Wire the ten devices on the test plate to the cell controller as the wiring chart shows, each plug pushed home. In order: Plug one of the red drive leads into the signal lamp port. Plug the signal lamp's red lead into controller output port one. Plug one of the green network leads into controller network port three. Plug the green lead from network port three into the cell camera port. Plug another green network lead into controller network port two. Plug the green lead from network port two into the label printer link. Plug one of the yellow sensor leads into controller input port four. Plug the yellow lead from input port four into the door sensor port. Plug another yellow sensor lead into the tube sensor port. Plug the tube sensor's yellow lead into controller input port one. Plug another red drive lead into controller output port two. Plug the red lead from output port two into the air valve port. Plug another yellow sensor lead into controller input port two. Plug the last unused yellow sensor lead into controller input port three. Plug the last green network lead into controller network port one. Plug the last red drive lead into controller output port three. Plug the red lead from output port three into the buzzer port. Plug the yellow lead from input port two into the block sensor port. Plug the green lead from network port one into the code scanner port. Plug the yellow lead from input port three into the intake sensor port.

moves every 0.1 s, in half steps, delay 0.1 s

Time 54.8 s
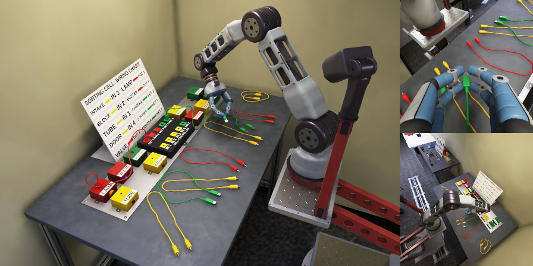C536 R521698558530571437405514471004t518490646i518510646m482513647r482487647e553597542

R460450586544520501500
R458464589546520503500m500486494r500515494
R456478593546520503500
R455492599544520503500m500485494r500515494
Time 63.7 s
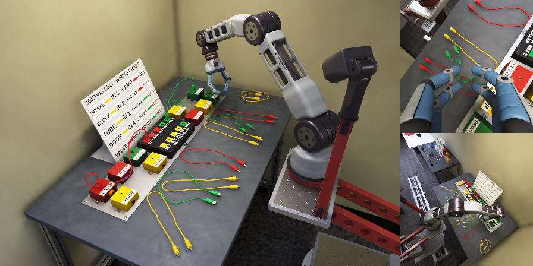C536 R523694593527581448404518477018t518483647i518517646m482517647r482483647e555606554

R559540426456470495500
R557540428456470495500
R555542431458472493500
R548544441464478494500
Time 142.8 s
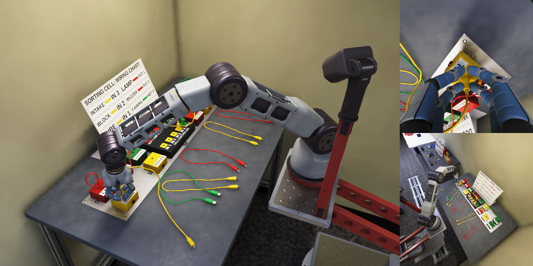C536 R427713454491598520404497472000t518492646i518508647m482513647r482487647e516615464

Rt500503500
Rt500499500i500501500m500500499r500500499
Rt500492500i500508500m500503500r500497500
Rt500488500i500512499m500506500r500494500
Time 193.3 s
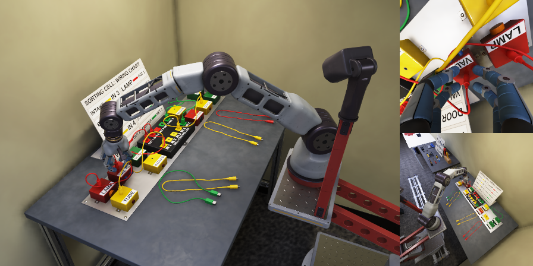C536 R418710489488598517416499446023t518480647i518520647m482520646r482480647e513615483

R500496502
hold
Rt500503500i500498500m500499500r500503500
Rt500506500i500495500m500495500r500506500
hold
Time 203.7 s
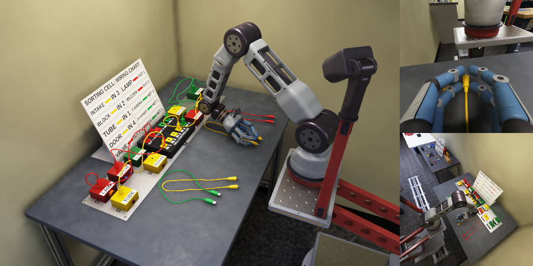C536 R553723541575542449444500417003t518492647i518510646m482512647r482485648e537613546

Rt500497500i500501500m500498499r500505499
Rt500496500i500502500m500497500r500506499
R500500500m500496500r500507499
R500496500r500507498
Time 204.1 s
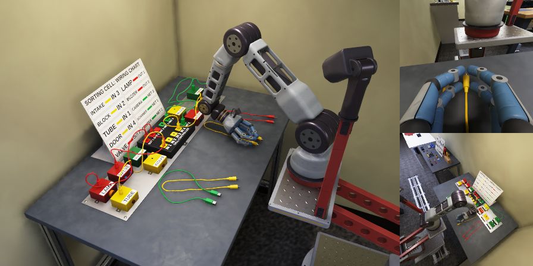C536 R553723541576542450445501417003t518490647i518510647m482513647r482486648e536613545

R500490500m500495499r500508498
R500474500m500494498
R500460500m500493498r500508498
R500460500r500508497
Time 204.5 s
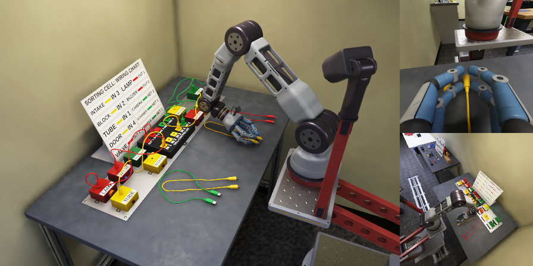C536 R553720541576542450445500417005t518490647i518510647m482514648r482487648e538611544

R500468500m500492497
R500480500m500491497r500508497
Rr500509497
Rm500490496r500509496
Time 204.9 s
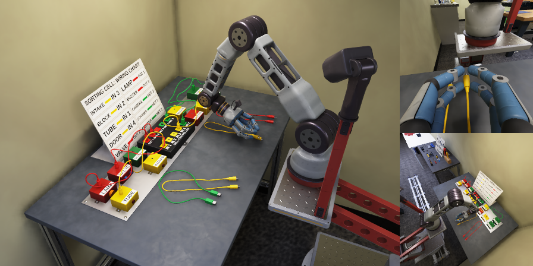C536 R553714541576542450445500417005t518490647i518510647m482514648r482488648e541606542

Rm500489496
R498500500r500510496
R492494497504502504500m500488496r500510496
R482484497509504509500m500488495r500510495
R466466496515506517500m500487495r500511495
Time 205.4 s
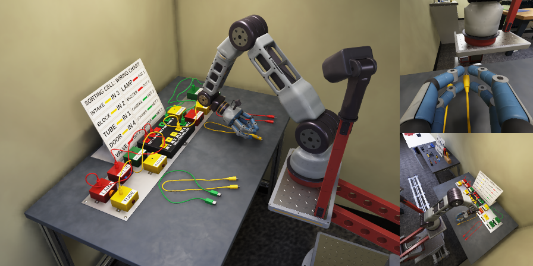C536 R552713541574544450444501417005t518490647i518510647m482513648r482488647e541605541

R448452493523506524500
R437442490530508530500m500487495r500512495
R429436489534510534500m500487494
R425432489534512536500m500486494r500513495
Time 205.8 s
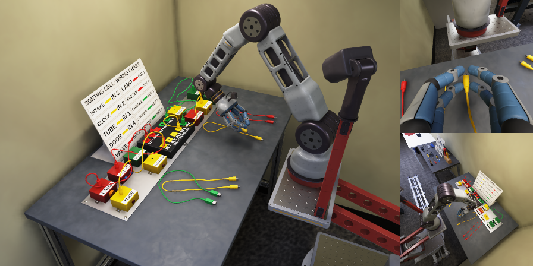C536 R540703539561566457439505421005t518490647i518510647m482513647r482487647e548592530

R423434489534512534500
R421442489534512534500m500486494r500514494
R417454487534512536500m500485494
R411470488534512536500r500515494
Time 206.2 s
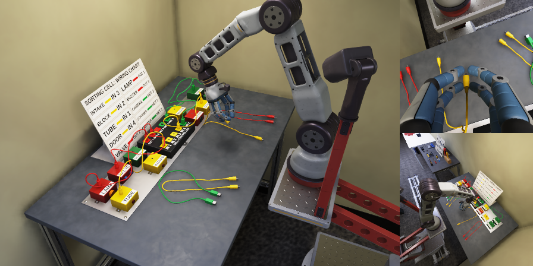C536 R522690537537589474431508428005t518490647i518510647m482512647r482487647e561580514

R405486488536510536500m500485493
R401498487536510536500
R399504487536510536500m500484493r500516494
R396508489536510536500r500516493
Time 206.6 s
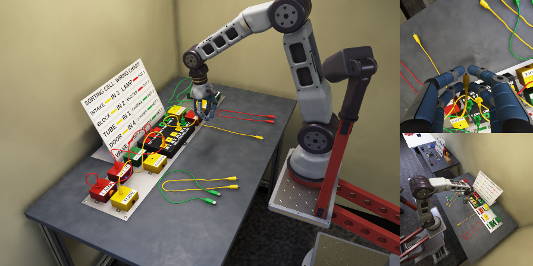C536 R500687535511599497423507436005t518490647i518510647m482512647r482487647e566575505

R396510489536510538500m500484493r500517493
R398514489534510536500
R404518490532510534500m500483493r500518493
R420528491526508528500r500518492
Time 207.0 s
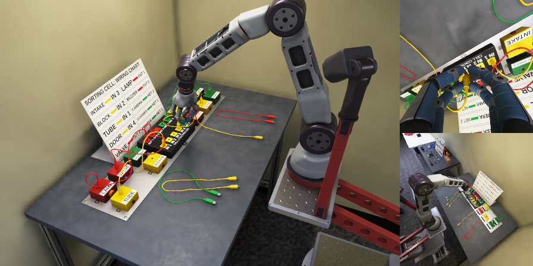C536 R477689534486596523417501444005t518490647i518510647m482512647r482487647e562576499

R440540492519504521500r500519492
R466550496511502513500m500482492
R486550499
R498540502502500502500r500519491
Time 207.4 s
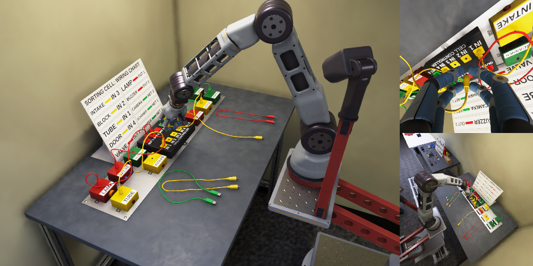C536 R465697533475590535415497447005t518490647i518510647m482512647r482487647e553580497

R500528500m500481492r500520491
hold
R500504500
Rm500480491r500521490
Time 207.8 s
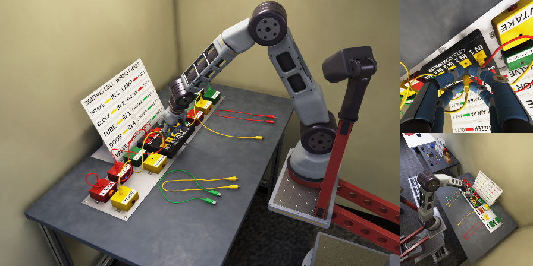C536 R465702533474590535415497447005t518490647i518510647m482512647r482488647e549582498

hold
R500502500
R500514500502500498500r500522490
R500526500502500496500m500479491
R500534500502500496500
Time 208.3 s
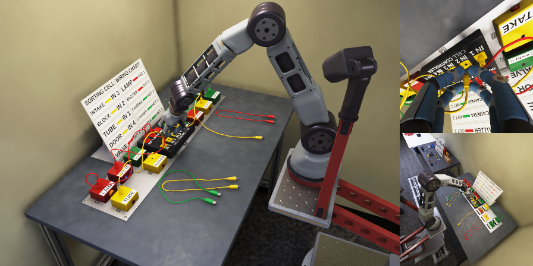C536 R465704533475590536415498447005t518490647i518510647m482512647r482488647e548583498

R498534500502500496500m500479490r500522489
R500530500m500478490r500523489
R500520500
R500514500
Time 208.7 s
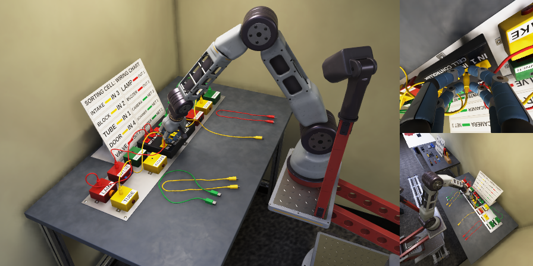C536 R465711533477590537415500447005t518490647i518510647m482512647r482488647e543586498

R500510500m500477489r500524488
hold
hold
hold
R502504502487500491500m500476489
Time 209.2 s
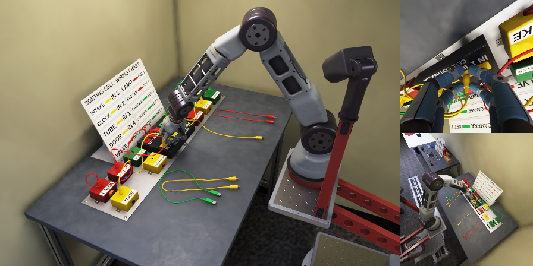C536 R465712533476590537415500447005t518490647i518510647m482512647r482488647e542586498

R502502504475500482500r500525488
R500504504473500482500
R500508502475500484500m500476488r500525487
R500514500483500489500
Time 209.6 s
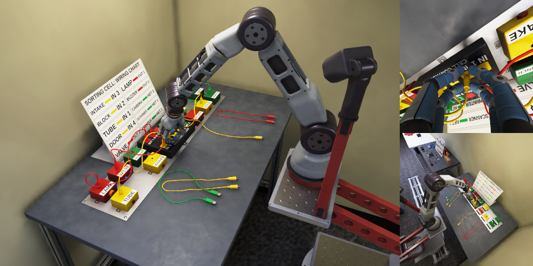C536 R465712533484596525415500447005t518490647i518510647m482512647r482488647e542587502

R500518498m500475488r500526487
R502520498
R504522500
hold
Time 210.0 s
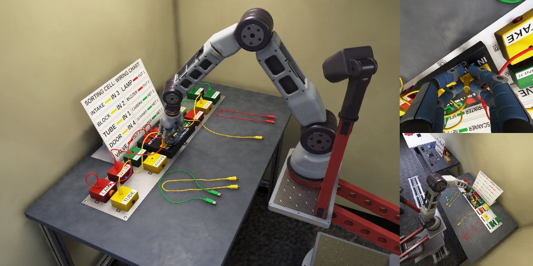C536 R465713533488598518416500446005t518490647i518510647m482512647r482488646e540589504

Rm500474488
Rr500526488
hold
Rm500473488r500527488
R502508500
R502502502t500502500i500498500m500485495r500514495
R502502502t500505500i500495500m500495499r500504499
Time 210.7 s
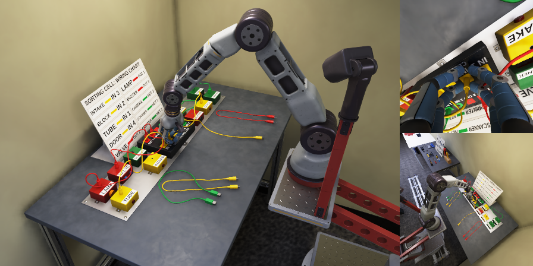C536 R465713533488598518416500446005t518490647i518510647m482512647r482489647e540589504

Rt500505500m500498499r500501499
Rt500505500i500495500m500498499r500500499
Rt500497500i500502500m500495499r500503500
R500502500t500493500i500506500m500498499r500499500
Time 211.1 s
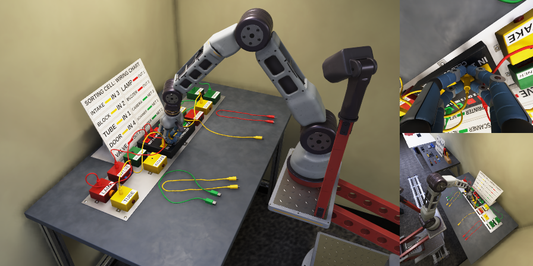C536 R465713533488598518416500446000t518494647i518507647m482514648r482487647e540589504

Rt500490499i500510499m500502498r500496499
Rt500489499i500511499m500505498r500492499
Rm500506498r500492499
Rt500496500i500507500m500505499r500495500
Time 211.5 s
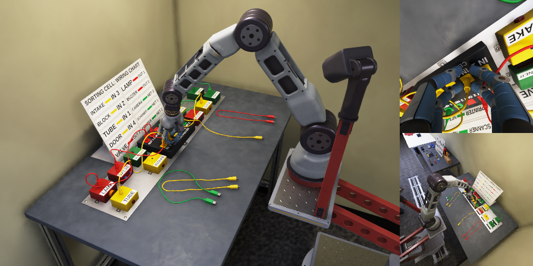C536 R465713533489598518416500446014t518484647i518514646m482516646r482484646e540589504

Ri500506501m500504500r500499501
hold
Ri500504501m500502501
hold
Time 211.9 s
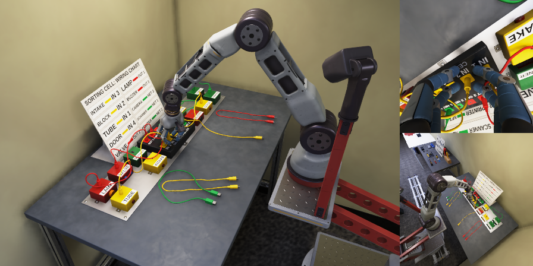C536 R465713533489598517416500446024t518480646i518520646m482520645r482480647e540589504

Rm500501501
R500498500
R500492500m500500501
R500480500i500501500
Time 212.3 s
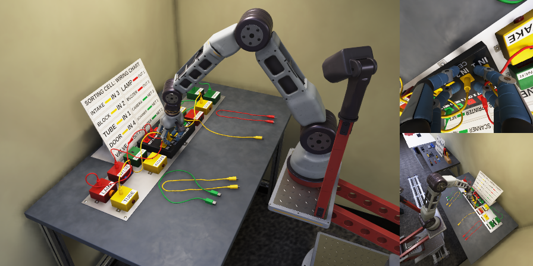C536 R465713533489598517416500446025t518480647i518522647m482521646r482480647e540589504

R498460500i500500501m500499500
R500444500i500499500m500498500
R508436495498496496500
R517436487497492490500i500498500
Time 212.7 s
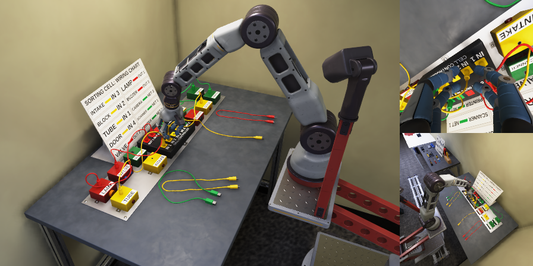C536 R466703533489598517416500446025t518480647i518522647m482521647r482480647e544586503

R530446476491488481500i500498500
R544462467488482473500t500502500i500498500m500498500r500502500
R557474458486476467500i500496499m500496499r500504499
R563484452482472463500t500507498i500490496m500490497r500511496
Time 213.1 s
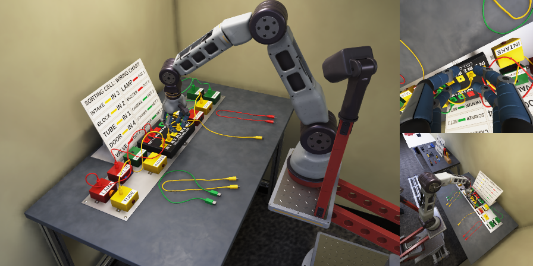C536 R474693527502599510423508437022t518481647i518520647m482519647r482481647e550582501

R566488448481472461500t500501500i500497499m500498499r500503499
R565490450483472459500i500501501m500502501r500498501
R563496450483470459500i500504502r500495502
R561504450481470459500
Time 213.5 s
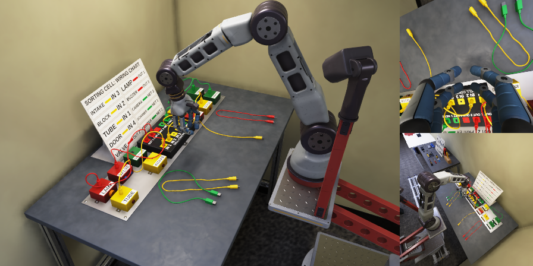C536 R489690515529596501443518420016t518483646i518516646m482516646r482485646e550582499

R561516452481472459500m500501500
R559526452483472459500
R557534452483472459500
R555536452483472461500
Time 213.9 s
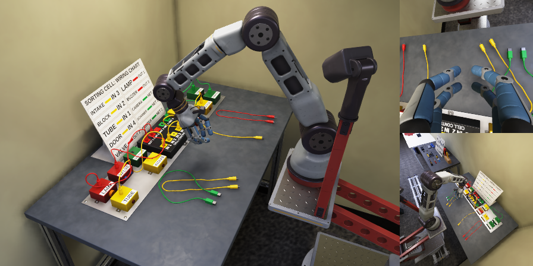C536 R503693505557582498468520407018t518483646i518517647m482518646r482483647e544585496

R555538454481472461500
R555536454481472461500
R555538454483472461500
R553540453484472463500
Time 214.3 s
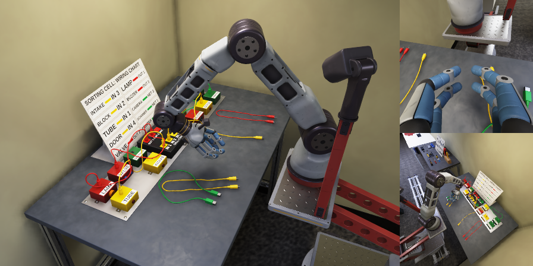C536 R515701494578562503494512401018t518483646i518517647m482518646r482483647e533593491

R545544459486476467500
R536546468488482473500
R523546479491488483500
R511542489497494492500
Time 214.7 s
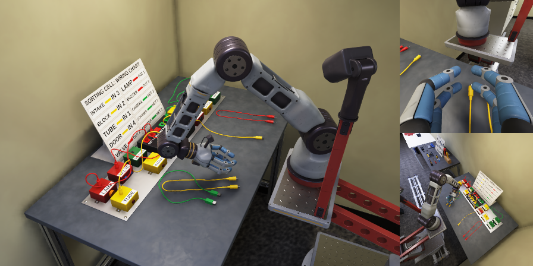C536 R525710487589544512512501401018t518483646i518517647m482518646r482483647e522603483

R504532496
R500520500
R500508500
hold
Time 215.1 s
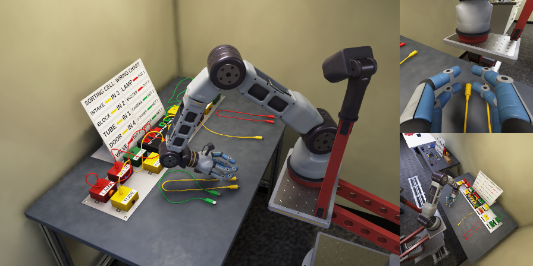C536 R526716486590542513514501401018t518483646i518517647m482518646r482483647e518609481

R500500500
hold
R500502500
R500506500498506500500
R498510498498512500500
R498516498500514500500
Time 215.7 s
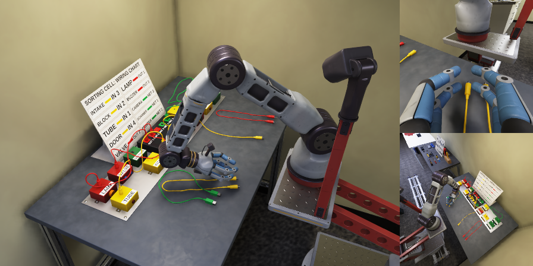C536 R526716486590542511512500401018t518483646i518517647m482518646r482483647e517609482

R498522498500514500500
R500524500
R500524500
R500518500
